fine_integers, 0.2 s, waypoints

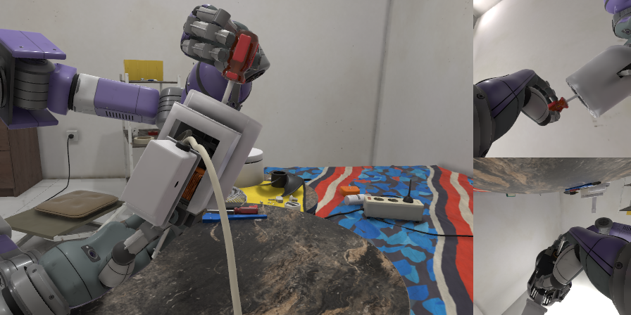R 701 108 239, 55 46 69, -41 88 -26, 75, tips 23 4 124, 21 95 125, 4 94 125, -13 93 122. L 729 170 401, 88 -45 -14, 39 86 -33, 19, tips 14 -29 124, 23 -63 125, 6 -63 124, -10 -43 55. Camera 960 -124 375, -60 77 -23, 79 62 2
70134,10788,23891,-4124,6952,3092,7541,2338,441,12429,2118,9522,12544,419,9442,12515,-1280,9323,12228,72941,16991,40100,1136,17456,-6020,1928,1414,-2892,12382,2343,-6309,12495,646,-6331,12405,-1012,-4306,5526

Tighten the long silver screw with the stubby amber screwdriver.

70179,10856,24286,-4084,6912,3098,6064,2072,6337,10532,2044,5781,12255,439,7510,12234,-1241,8377,12283,72989,17090,39958,2864,16474,-7807,415,1878,-4405,11976,2236,-5450,12233,622,-5807,12211,-1010,-4309,5520
